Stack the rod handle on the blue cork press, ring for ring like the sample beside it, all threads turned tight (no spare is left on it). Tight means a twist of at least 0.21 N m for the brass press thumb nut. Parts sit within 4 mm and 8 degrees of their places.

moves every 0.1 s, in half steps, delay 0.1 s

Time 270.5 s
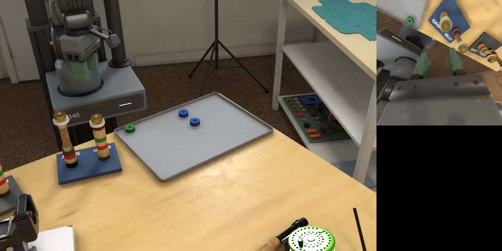C533 R430616495500600500470500405041e401543572

hold
hold
hold
hold
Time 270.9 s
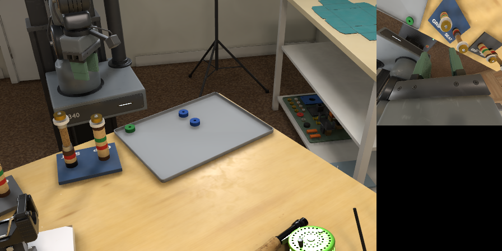C533 R430616495500600500470500405041e401543572

hold
hold
hold
hold
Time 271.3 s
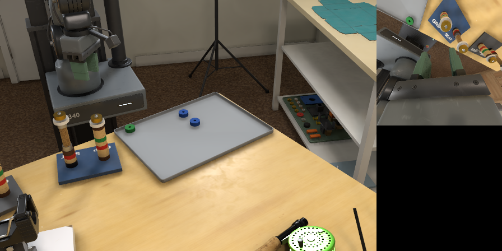C533 R430616495500600500470500405041e401543572

done
